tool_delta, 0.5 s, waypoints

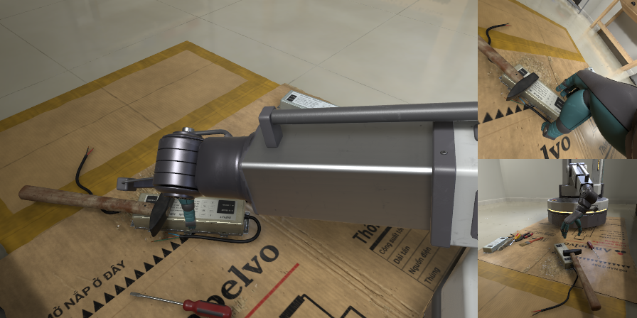R -81 528 447, 0 100 -1, 4 1 100, 71, tips 15 4 122, 21 91 122, 4 89 123, -12 91 120, -28 91 103. Camera 655, 0 68 73, 100 0 0

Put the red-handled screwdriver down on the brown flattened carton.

R490390537501499516487t500507500i500491500m500494500r500493500l500494502
